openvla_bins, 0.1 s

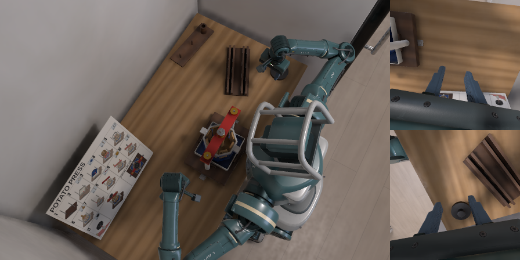R 317 -239 1605, 1 35 94, -79 -57 22, 52. L -65 238 1399, 4 35 94, -63 74 -25, 39. Base. Camera 1607, -3 -34 -94

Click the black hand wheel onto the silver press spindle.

140 115 140 128 128 128 120 128 128 128 128 128 128 90 128 128 128
